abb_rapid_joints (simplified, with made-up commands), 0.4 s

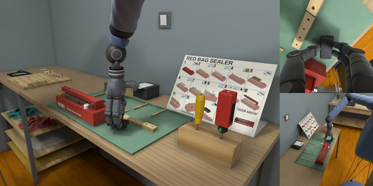R joints 85 41 -122 109 -57 -15 -67, 621 -238 52, 0 0 -100, -74 -67 0, 33, tips 0 -29 176, 15 27 178, -15 27 178. Torso joints 899. Camera 261 -917 406, 54 79 -30, 82 -57 0
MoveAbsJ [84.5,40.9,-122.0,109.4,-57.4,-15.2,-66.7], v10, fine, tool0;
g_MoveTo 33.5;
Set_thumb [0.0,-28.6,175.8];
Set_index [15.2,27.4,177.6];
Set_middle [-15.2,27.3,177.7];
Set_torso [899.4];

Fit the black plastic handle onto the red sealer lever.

MoveAbsJ [90.0,41.3,-120.1,114.7,-62.7,-12.0,-59.8], v200, fine, tool0;
g_MoveTo 18.6;
Set_thumb [0.0,-0.1,163.9];
Set_index [15.2,2.8,168.9];
Set_middle [-15.2,3.0,169.2];
